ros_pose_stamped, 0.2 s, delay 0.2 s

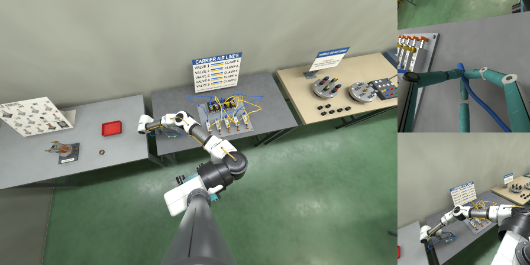R 468 -64 55, -46 -64 -62, 36 50 -79, 2, tips 0 -10 199, 5 4 199, -4 4 199. Base. Head -28 69. Camera 27 -28 1140, 32 -17 -93, -46 -89 0
pose: {position: {x: 0.4675, y: -0.0638, z: 0.0548}, orientation: {x: -0.279, y: -0.855, z: 0.416, w: 0.136}}
gripper: {position: 0.0023}
thumb: {thumb_x: 0.0000, thumb_y: -0.0095, thumb_z: 0.1990}
index: {index_x: 0.0054, index_y: 0.0044, index_z: 0.1993}
middle: {middle_x: -0.0044, middle_y: 0.0044, middle_z: 0.1995}
base: {forward: 0.0000, left: 0.0000, turn_left: 0.000}
head: {pan: -0.482, tilt: 1.200}

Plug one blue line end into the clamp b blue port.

pose: {position: {x: 0.4588, y: -0.0788, z: 0.1255}, orientation: {x: -0.280, y: -0.889, z: 0.346, w: 0.107}}
gripper: {position: 0.0198}
thumb: {thumb_x: 0.0000, thumb_y: 0.0084, thumb_z: 0.1917}
index: {index_x: -0.0178, index_y: -0.0099, index_z: 0.1879}
middle: {middle_x: 0.0180, middle_y: -0.0100, middle_z: 0.1879}
